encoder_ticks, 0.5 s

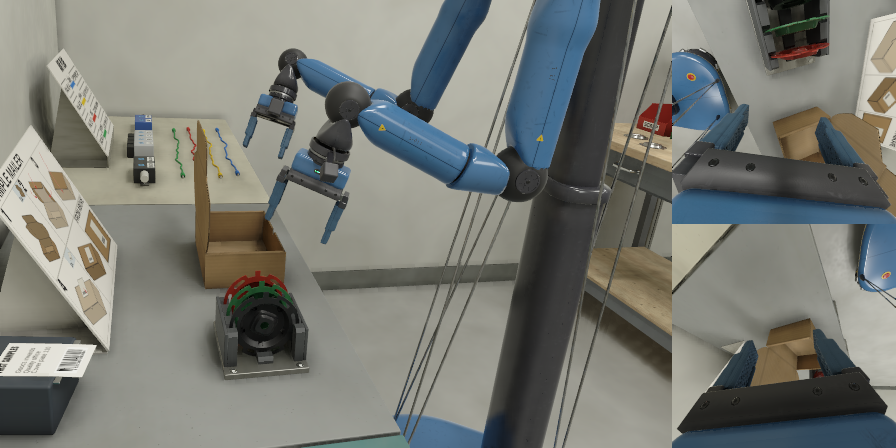R joints 23 11 98 29 -101 -97, 528 -290 186, 28 40 -87, -96 19 -22, 78. L joints -2 -3 117 2 -97 -101, 466 195 177, 29 -5 -96, 93 -22 30, 94. Torso joints 845. Base. Camera 543 1218 567, -13 -93 -35, -99 10 9
2312,2175,3165,2384,898,945,78,2029,2011,3384,2075,944,904,94,845,0,0,2048

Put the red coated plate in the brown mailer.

2294,2208,3032,2495,1069,1257,34,2075,1958,3400,2070,1076,1319,94,845,0,0,2048
